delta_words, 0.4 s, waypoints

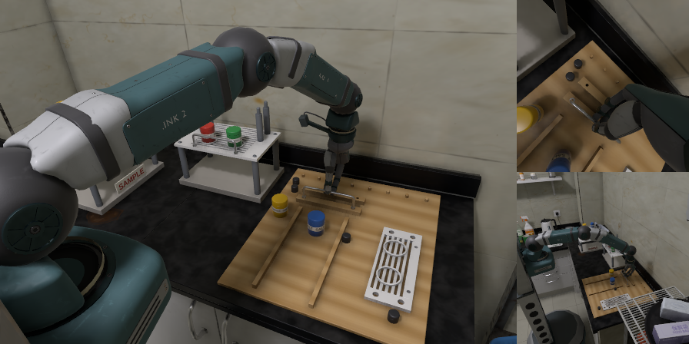R 146 540 756, -26 80 -54, 35 60 72, 2, tips 15 37 124, 24 54 126, 7 55 125. Base. Camera 601, -3 53 84, 100 6 0

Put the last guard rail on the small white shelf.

R up 19 close 2t501507498i499496499m499498499 B500500500
